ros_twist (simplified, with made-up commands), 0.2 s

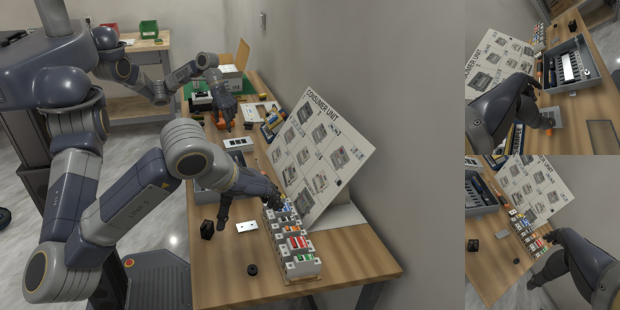R 401 -398 226, 0 0 -100, 91 43 0, 96, tips 15 -12 123, 21 106 124, 4 106 125, -13 107 122, -28 104 102. L 435 152 137, 1 0 -100, -36 93 0, 51, tips 15 -1 124, 15 -92 126, 6 -44 74, -10 -40 66, -22 -39 59. Base. Camera 315 -818 656, 13 82 -56, 98 -18 -4

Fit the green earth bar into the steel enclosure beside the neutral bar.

right_twist: {linear: {x: 0.000, y: 0.000, z: 0.000}, angular: {x: 0.00, y: 0.00, z: 0.00}}
right_gripper: {position: 0.096}
right_thumb: {thumb_x: 0.000, thumb_y: 0.000, thumb_z: 0.000}
right_index: {index_x: 0.000, index_y: 0.000, index_z: 0.000}
right_middle: {middle_x: 0.000, middle_y: 0.000, middle_z: 0.000}
right_ring: {ring_x: 0.000, ring_y: 0.000, ring_z: 0.000}
right_little: {little_x: 0.000, little_y: 0.000, little_z: 0.000}
left_twist: {linear: {x: -0.054, y: 0.232, z: -0.001}, angular: {x: 0.00, y: -0.01, z: 0.70}}
left_gripper: {position: 0.052}
left_thumb: {thumb_x: 0.000, thumb_y: 0.000, thumb_z: 0.000}
left_index: {index_x: 0.000, index_y: 0.000, index_z: 0.000}
left_middle: {middle_x: 0.000, middle_y: 0.000, middle_z: 0.000}
left_ring: {ring_x: 0.000, ring_y: 0.000, ring_z: 0.000}
left_little: {little_x: 0.000, little_y: 0.000, little_z: 0.000}
cmd_vel: {linear: {x: 0.000, y: 0.000}, angular: {z: 0.00}}
